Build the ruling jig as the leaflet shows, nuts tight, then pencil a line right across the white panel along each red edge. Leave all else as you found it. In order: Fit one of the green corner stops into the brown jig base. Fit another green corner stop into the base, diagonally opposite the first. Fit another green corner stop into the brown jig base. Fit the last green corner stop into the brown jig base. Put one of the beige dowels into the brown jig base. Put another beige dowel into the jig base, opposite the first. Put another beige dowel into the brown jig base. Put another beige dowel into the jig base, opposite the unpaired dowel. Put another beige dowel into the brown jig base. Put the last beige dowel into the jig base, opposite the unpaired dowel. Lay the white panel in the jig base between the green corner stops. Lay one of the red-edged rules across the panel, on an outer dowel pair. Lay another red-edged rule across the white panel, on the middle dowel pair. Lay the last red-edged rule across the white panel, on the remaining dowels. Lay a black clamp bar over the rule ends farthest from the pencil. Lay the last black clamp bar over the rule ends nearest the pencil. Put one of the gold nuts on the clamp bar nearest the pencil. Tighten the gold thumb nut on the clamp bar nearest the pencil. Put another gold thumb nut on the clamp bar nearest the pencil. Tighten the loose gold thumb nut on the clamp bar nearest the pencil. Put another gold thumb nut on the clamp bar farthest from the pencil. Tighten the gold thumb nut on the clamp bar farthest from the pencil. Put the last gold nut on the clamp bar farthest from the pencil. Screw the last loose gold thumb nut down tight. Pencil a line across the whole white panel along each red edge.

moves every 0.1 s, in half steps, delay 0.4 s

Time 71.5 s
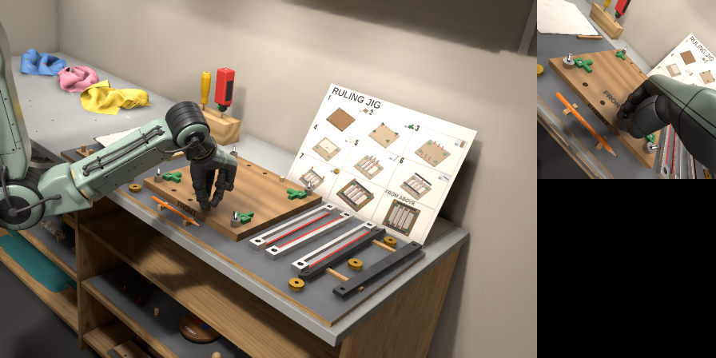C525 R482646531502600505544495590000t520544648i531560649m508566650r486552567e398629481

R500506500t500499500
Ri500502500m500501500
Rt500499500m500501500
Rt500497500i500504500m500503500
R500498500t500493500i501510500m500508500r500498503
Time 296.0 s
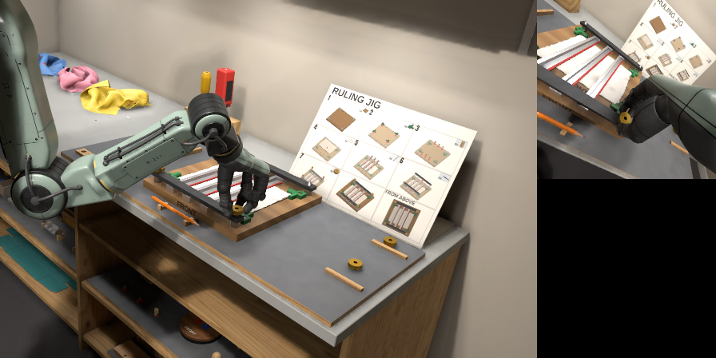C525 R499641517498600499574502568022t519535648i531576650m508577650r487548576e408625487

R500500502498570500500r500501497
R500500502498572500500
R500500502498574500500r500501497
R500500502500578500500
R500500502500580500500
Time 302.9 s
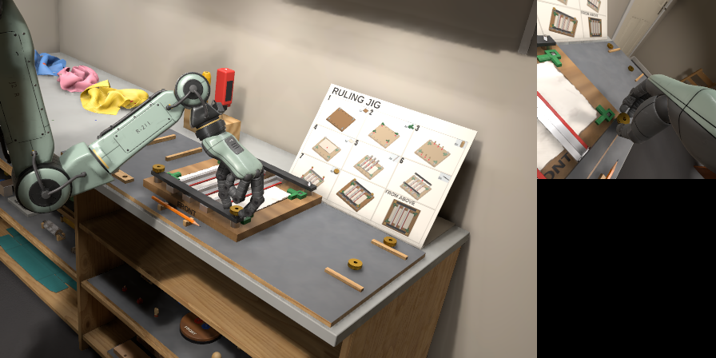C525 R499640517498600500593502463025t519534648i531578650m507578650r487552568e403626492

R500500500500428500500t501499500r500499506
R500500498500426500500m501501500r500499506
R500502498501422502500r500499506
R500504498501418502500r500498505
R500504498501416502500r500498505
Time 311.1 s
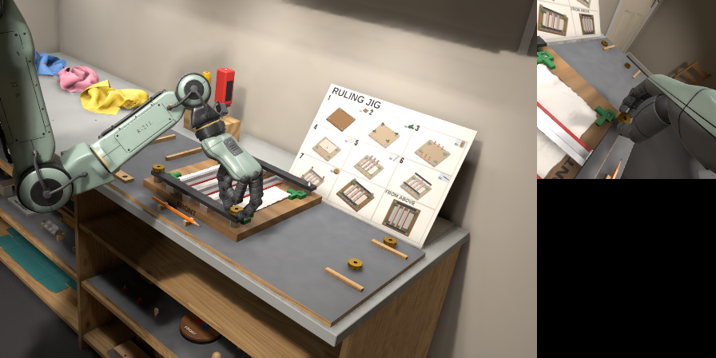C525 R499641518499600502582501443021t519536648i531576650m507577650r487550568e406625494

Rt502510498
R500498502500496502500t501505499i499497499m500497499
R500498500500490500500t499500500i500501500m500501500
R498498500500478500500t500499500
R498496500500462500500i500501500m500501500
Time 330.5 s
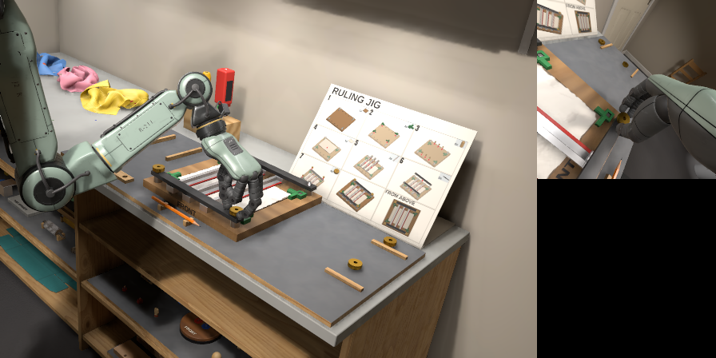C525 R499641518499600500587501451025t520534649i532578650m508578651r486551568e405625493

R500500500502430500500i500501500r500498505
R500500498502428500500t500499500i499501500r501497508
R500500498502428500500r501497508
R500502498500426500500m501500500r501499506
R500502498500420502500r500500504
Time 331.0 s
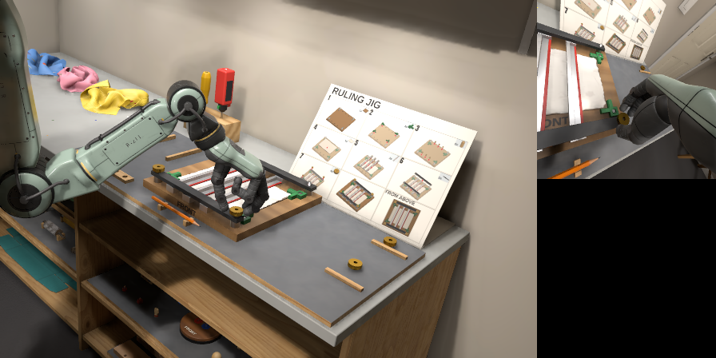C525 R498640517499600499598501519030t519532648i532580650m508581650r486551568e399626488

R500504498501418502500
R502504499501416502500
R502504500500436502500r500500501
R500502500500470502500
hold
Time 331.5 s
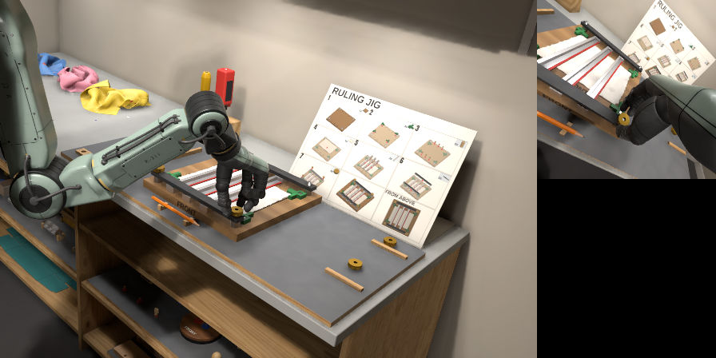C525 R499640517500600499562501578031t519531648i531581650m508581650r487548578e409625487

hold
hold
R500500500500502502500t500502501i500496500m500496500
R500500500500506502500t500504501i500494500m500495500
R500498500500512500500t500504500m500495500
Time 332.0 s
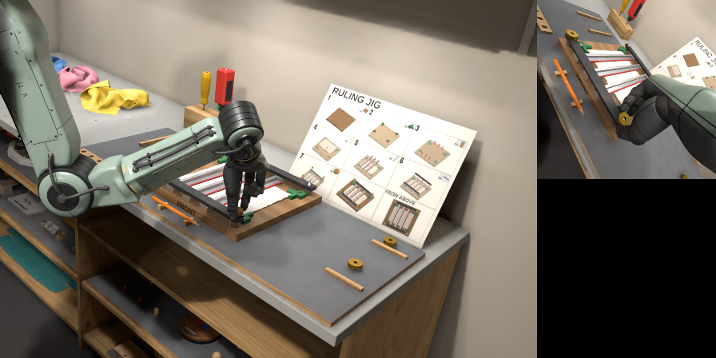C525 R499641517500600499521501598031t519531648i531581650m508581650r487548580e421622486

R498498500500520500500t500501500i500499500m500499500
R498500500500532500500t501505499i500498499m500498499r500500499
R498500500500546500500t501509497i499496498m499495497r500500496
R500500500500562498500t501512496i499494498m499494497
R500500502500574498500t501511497r500500496
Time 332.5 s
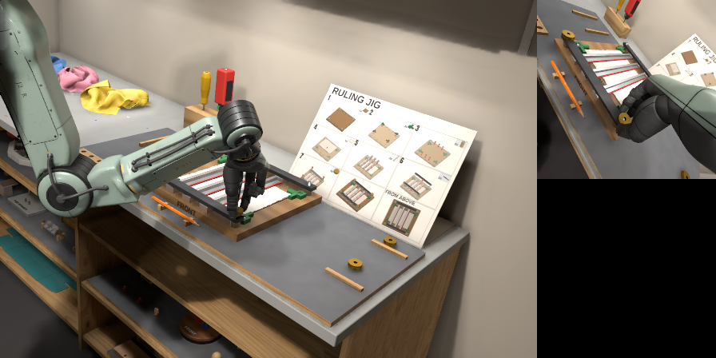C525 R499641517499600499526501597024t519534649i531577650m509578650r487548580e420622486

R498498501498578500500t501511497m500494498r500500497
R500498502498576500500i499494499r500500497
R500500500500574498500m500493498r500501497
R498500500500572498500r500501497
R498500500498570500500
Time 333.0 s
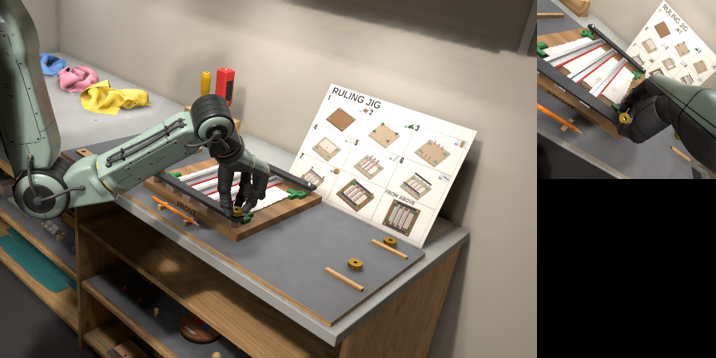C525 R499641517498600500569501573021t519536648i531576649m508577649r487548576e408625487

R500500500498570500500r500501497
R500500500498572500500
R498500501498574500500
R498500501500576500500r500501498
R500500500500580502500
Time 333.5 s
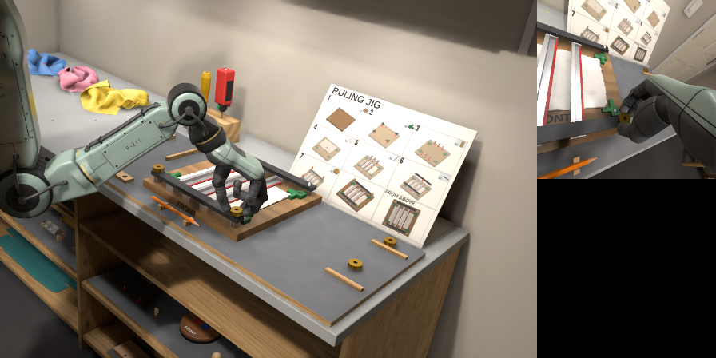C525 R499641517498600501599502511021t519537648i531576650m508578650r487549571e399626488

R500498500500560502500
R498498501498526501500
hold
R498498500500500500500
hold
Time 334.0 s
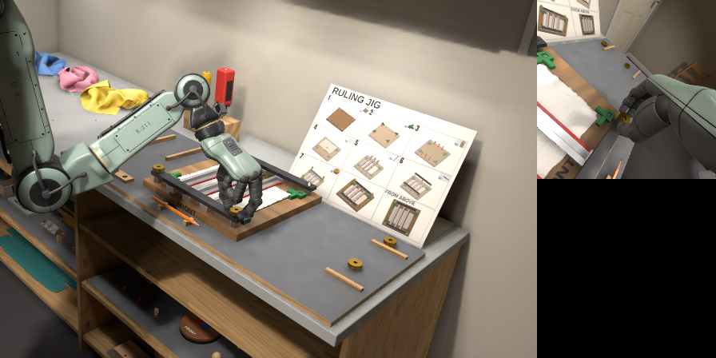C525 R499641518500600502582501443021t520536648i531576650m508577650r487551568e406625494

R500500500500500500500
hold
hold
hold
hold
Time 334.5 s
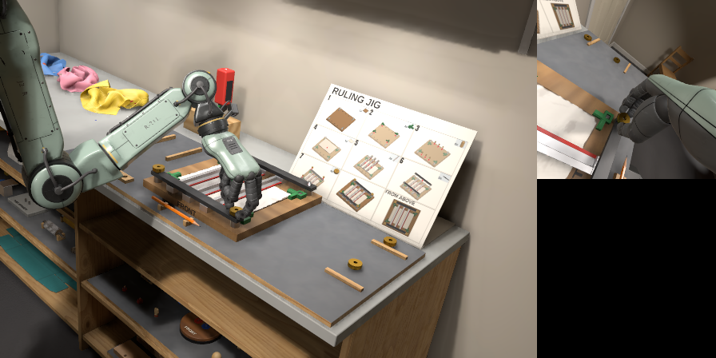C525 R499641518500600501574501433021t520537648i531576650m508577650r487551567e408625496

R498498500500494500500t500506499i499496499m500496499
R498498500500484500500t500501500i500499500m500499500
R498498500501470502500t500499500i500501500m500501500
R498496500501454502500
R498496500500438500500t500499500i500501500m500501500
R498496500500428498500t500499500m500501500
R498496500500424498500t500497500i500502500m500503500
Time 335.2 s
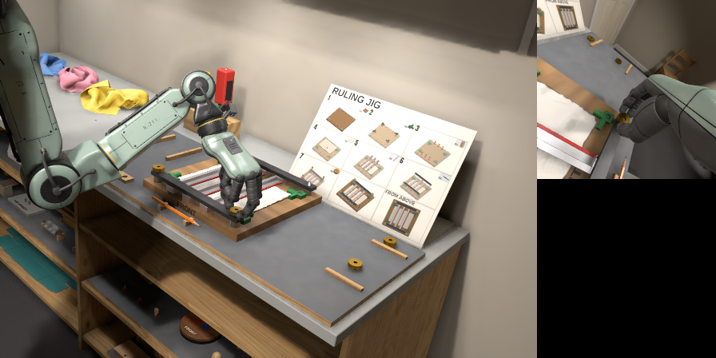C525 R499641518500600501578501437022t520536648i531576650m508578650r487551567e407625495

R500498500500426498500t500498499i500502499m500503499
R500500500502428500500t500499500m500501500r500500501
R500500498502428500500t500499501r500498506
R500500498502428500500i500501500r500499508
R500500500502428500500r500500508
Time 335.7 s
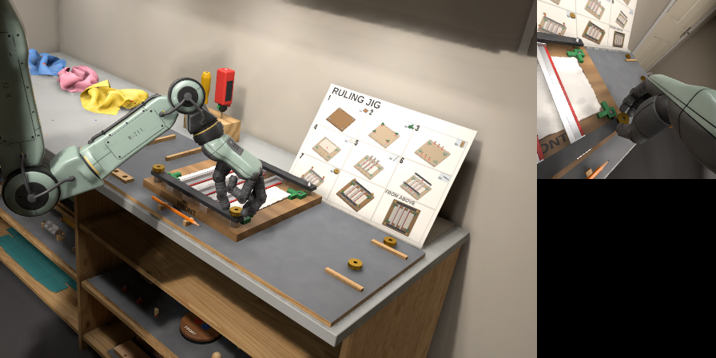C525 R498640517498600500600502491027t520534648i531579651m508580650r487551567e400626489

R500500498502424500500t500499500r500499506
R502502499500420500500r500499504
R502504499500418500500r500499503
R502504500501418502500
R500502500501436502500
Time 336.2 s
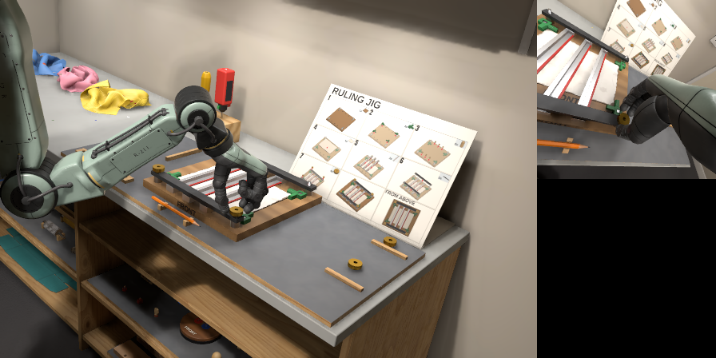C525 R498640517498600499583502556030t520532649i531581650m508581650r487550575e403626487

R500500498500468502500
hold
hold
hold
R502500500500504500500t500504500i500497500m500496499
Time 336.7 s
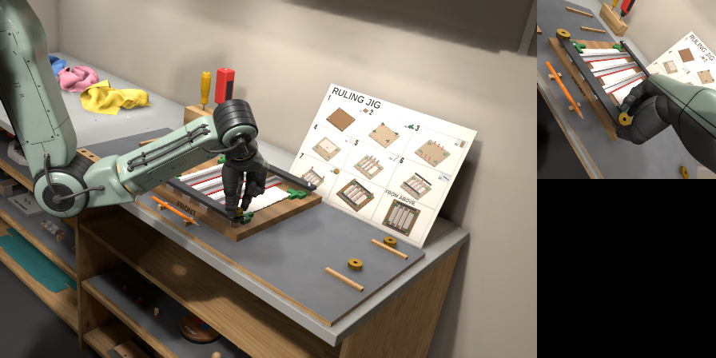C525 R499641517500600499525501597031t519531649i531581650m508581650r487549580e420622486

R502500500500508500500t500505500i500496500m500494499
R500500502500512500500t500505500i500495500
R498500501500518500500t500500499i499500500m500501500
R498500500500532500500t501504499i499500500m500499500r500500499
R498500500500546500500t502509498i499498499m500497499r500500496
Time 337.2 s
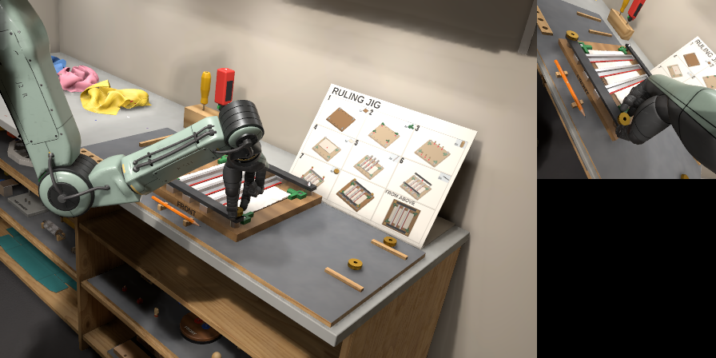C525 R499641517499600499522502598030t520532649i531581650m508580650r487549580e421622486

R500500500500562500500i500496499m500495498
R500500502500574498500t501509498i500496499m500494498r500500496
R498500501500578498500t501510498i500496499r500500497
R498500501500578498500t502510497r500500497
R500500502499574498500t503511497i499495498m499492497r500500497
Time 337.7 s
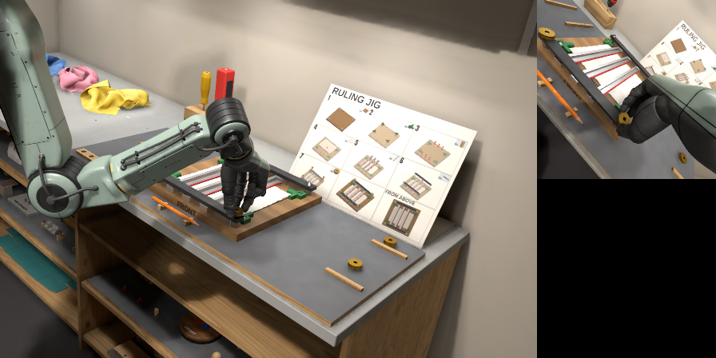C525 R499641517499600499546502589024t519535648i530578650m508578650r487549578e415624486

R500500502498570500500r500501497
R500500502500570500500i499495499r500501497
R500500502500572500500
R500500502498572500500r500501497
R500500502498574500500
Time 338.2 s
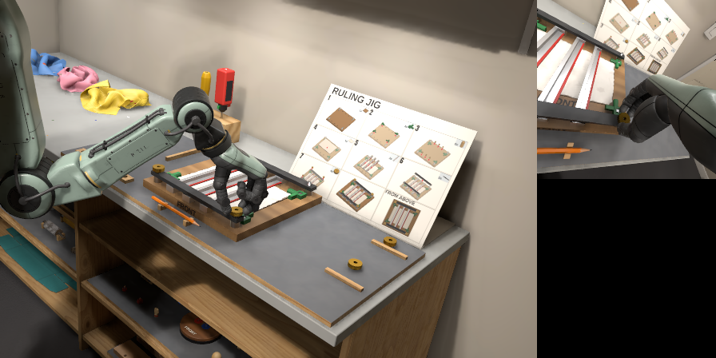C525 R499641517498600500593501537021t519537648i531577649m508578650r487549573e400626487

R500500502498578500500
R500500502498580500500r500501499
R500500502498560500500
R500500500500528502500
R500498500500506502500
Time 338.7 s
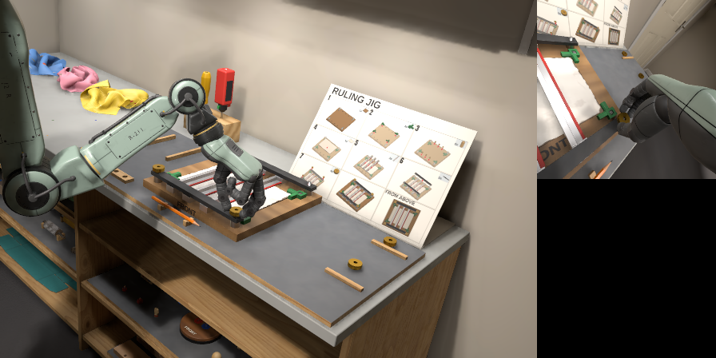C525 R499641518499600501595501470021t519537648i531577650m508577650r487550568e401626490

Rt502508498m500494498
Rt501506499i499496499m500495498
R500500500500496500500t500503499i500498499m500498499
R498500500500490500500t500501500i501500500m500499500
R498498500500478500500t500500499i500501500m500501500
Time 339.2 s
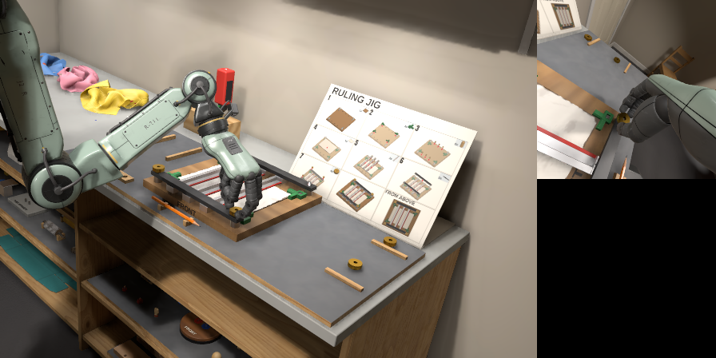C525 R499641518500600501574501433021t520537648i531577650m508577650r487551567e408625496

R498498500500462500500t500499500
R500496500500444500500i499501500m500501500
R500496500500430500500t500499500i500501500m500502500
R498496500500426500500t500499500i500502500
R498498500502426500500t500498500i500501500r500499502
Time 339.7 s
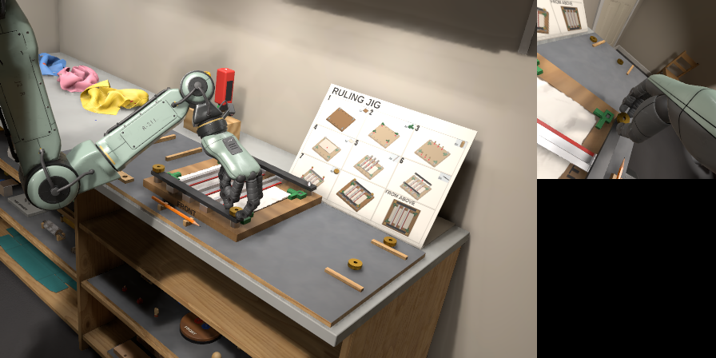C525 R499641518499600501580501440024t520536648i531578650m508578650r487551567e407625494

R500500500502426500500i500501500r500499506
R500500498500428498500t500498501r500497508
R500500498502428499500m501501500r500498508
R500500498502428500500t500499500r500499506
R500500498500428500500r500500504
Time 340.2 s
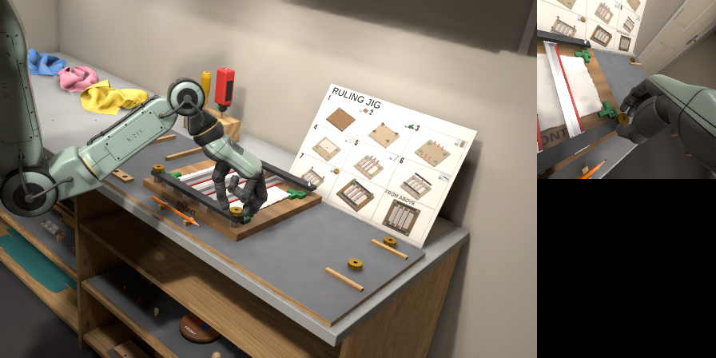C525 R498640518498600500600502499027t520534648i531580650m507580650r487551568e400626489

R500502498500424500500
R500504500501418502500t500499500
R502504500501416502500
R502504499500424502500
R500502498500456502500
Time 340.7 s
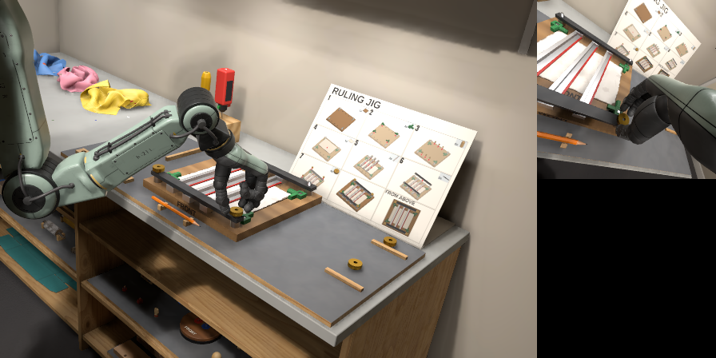C525 R499640517500600499577501563030t520532648i531581650m508581650r487548578e405626487

hold
R498500500500498502500
hold
hold
hold
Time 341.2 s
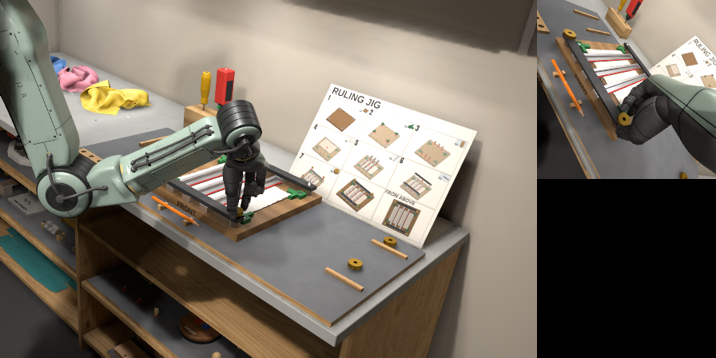C525 R499641517500600499522501598031t520531648i531581650m508581650r487548579e420622486

Rm500499500
R500500500500504500500t500503500i500496500m500496500
R502500500500508500500t500504500i500495500m500495500
R502500500500512500500t500504500i500495500m500495500
R500500502500518500500t500504500i500497500
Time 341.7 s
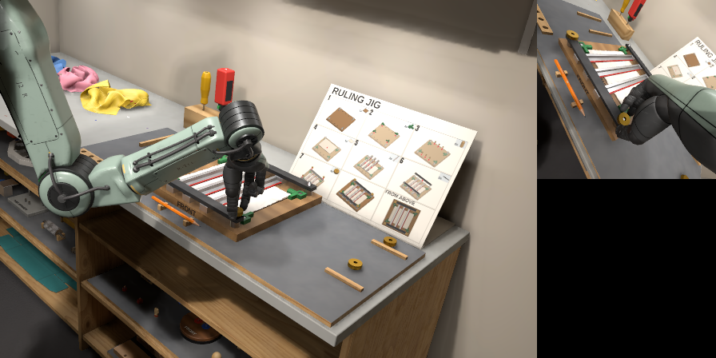C525 R499641517500600499521501598031t520531648i531581650m508581650r487548579e421622486

R498500500500530500500t500502499i500499499
R498500500500546500500t501507498i499497499m499497498r500500498
R500500502500564500500t502511497i499495498m499494497r500500496
R498500501500576500500t502512497
R498500501500578498500i499494499r500500496
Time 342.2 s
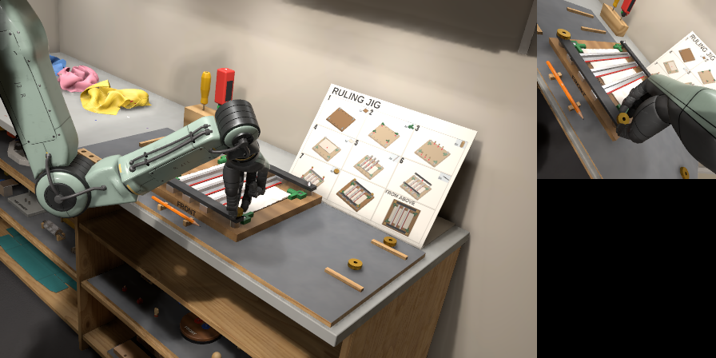C525 R499641517499600499530501595024t519534649i531576650m509577650r487548579e419623486

R500500502499576498500r500500497
R500500502499574498500m500494498r500500497
R500500502500572498500r500501497
R498500501500570500500
R500500502498570500500r500501497
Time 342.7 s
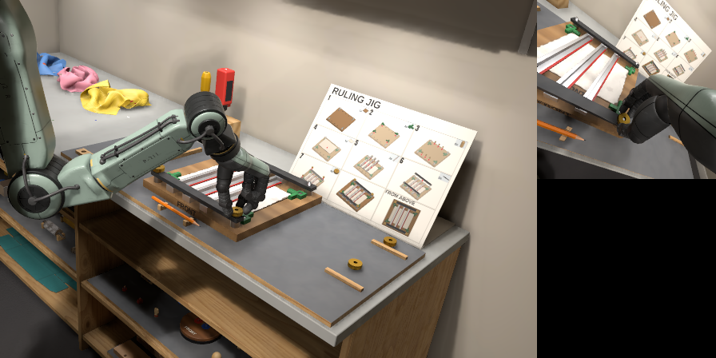C525 R499641517498600500579502562021t519536648i531575650m508576650r487548575e405626487

R500500502498572500500
R500500502500576500500r500501497
R500500502500578500500
R500500502498580500500
R500498502498560501500t503511498i499494498r500501499
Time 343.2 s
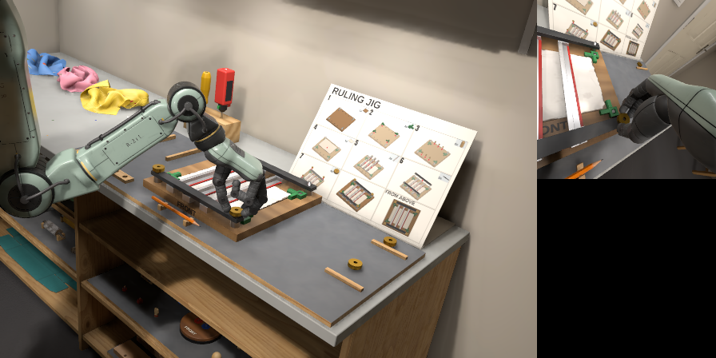C525 R499641517499600501600501498021t519536648i530575650m508576650r487549570e399626488

R500498502498528501500
hold
hold
R500500502500494500500t502507498i499496498m500495498
R500500502500486500500t500502500i500499500m500499500
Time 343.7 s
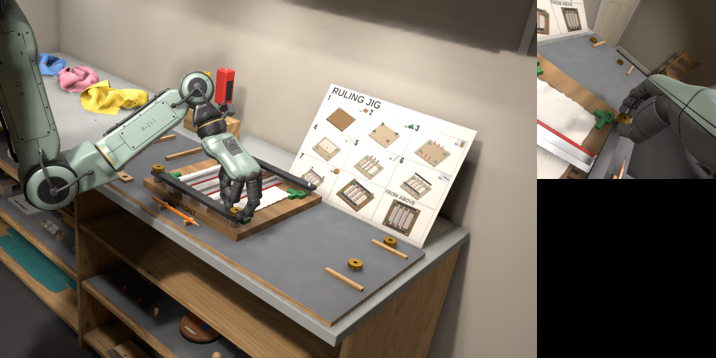C525 R499641518500600501576501436021t519536648i531576650m508576650r487551567e408625495

R500498500500470500500t500499500i500500501m500501500
R500496500500454500500i500501500
R498496500500440500500t500499500m500501500
R498496500500430500500m500501500
R498498500502426500500t499497500i500503500m500503500
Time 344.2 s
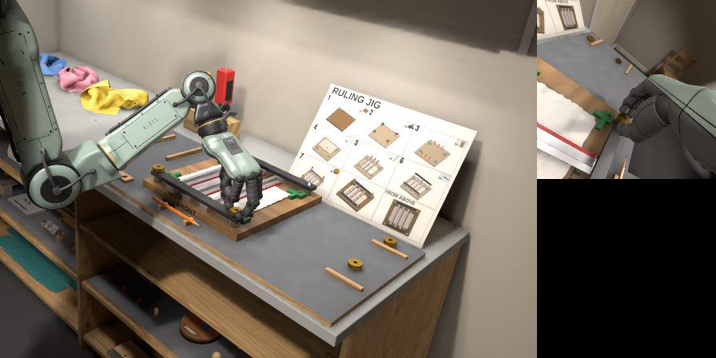C525 R499641518500600501578501437022t519536648i530576650m508577650r487551567e407625495

R500500500502426500500
R500500498500428500500t500498500i500503500r500499502
R500500498500430500500r500498506
R500500498502430500500r500498509
R499502498502428500500r500498508
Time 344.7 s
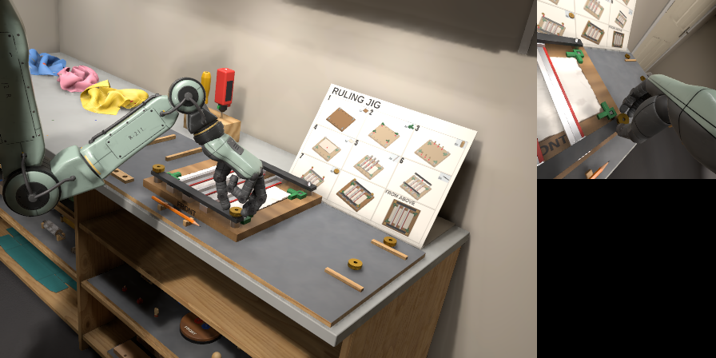C525 R499640518499600500598501483025t519534649i530577650m508579650r487551567e400626489

R500504498502424500500r500499506
R500506500502422500500r500500504
R500508498500418502500
R502506499500426502500
R502502499501458502500
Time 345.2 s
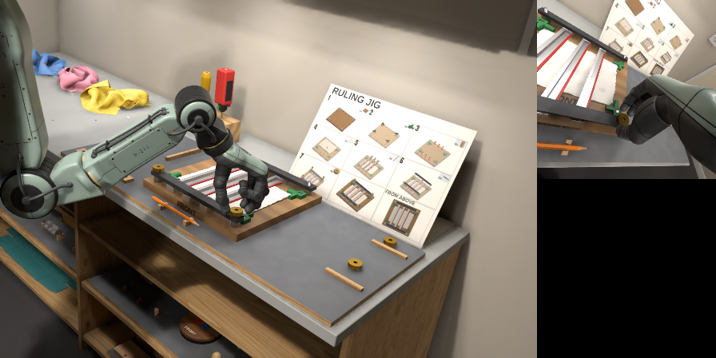C525 R499640517499600499583501555030t519532649i530581650m508581650r487549576e403626487

hold
hold
hold
R498500501500504500500t501503500i500497500m500496499
R498500501500508500500t501505500i500495500m500494499
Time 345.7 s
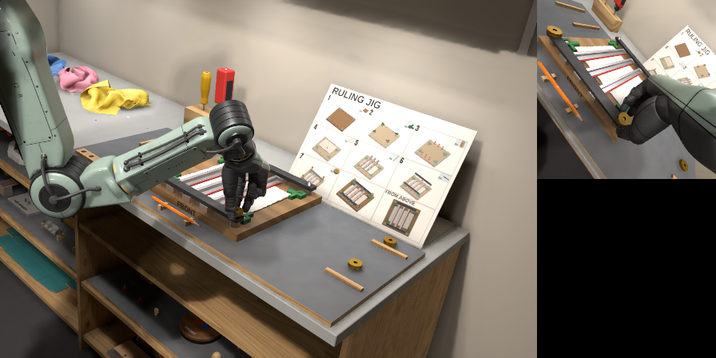C525 R499641517500600499534501594030t519532649i530581650m508581650r487549579e417623486

R498500500500512500500
R498500500500520500500t500499500i500495500m501500500
R498500500500546500500t501505499i500497499m500497499
R498502500498570500500t502517495i499493498m500491497r500500497
R498500500498578500500t503528491i498488496m499486495
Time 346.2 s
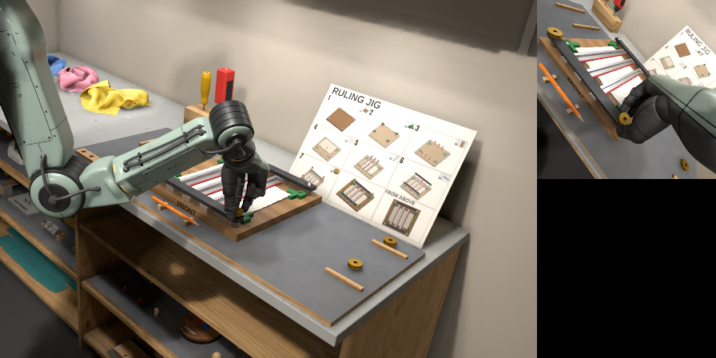C525 R499641517499600499536501593026t519533649i530578650m508578650r487549579e417623486

R498500500500576500500t504530489i498486495m499485493r500500496
R500500500500574498500i498485495m499483493r500500497
R500498500499574498500r500500497
R500498500499570498500r500500497
R500498500500548498500r500501497
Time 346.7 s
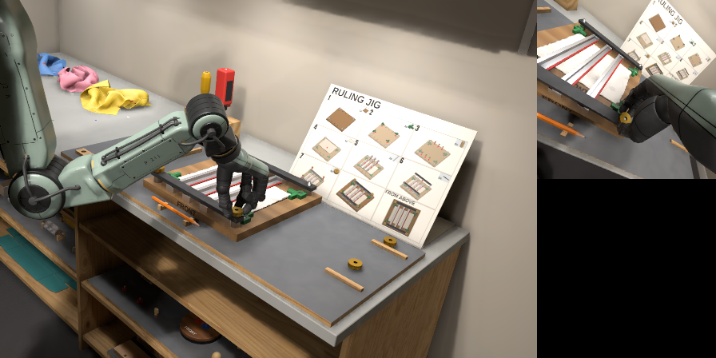C525 R498642517498600499575502566020t519537648i531575650m508578650r487549577e405625487

R500498498500520500500
Rt510529490r500501497
hold
Rt509525492i497489497m499485494r500501498
Rt503511498i499495499m500493498r500500501
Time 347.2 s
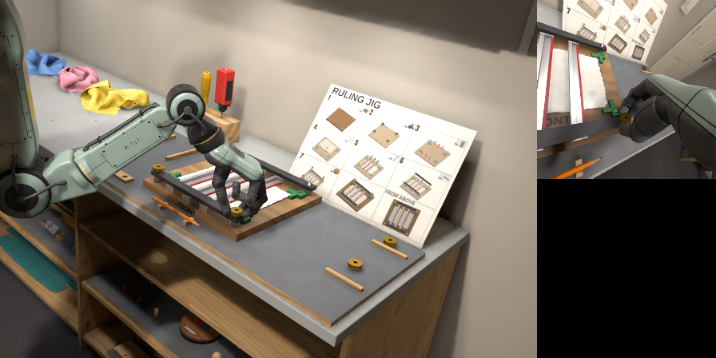C525 R498642518499600501599501511019t515538648i532573649m508578650r487549572e398626488

R499498498t499500500i500500499m500500501
R499498498500494500500t499500500i500500499m500501500
R500500498498486500500t500500499i500501499
R500498498498488500500t500499499m500500499
R500496498500492500500t500498499i500502500m500502499
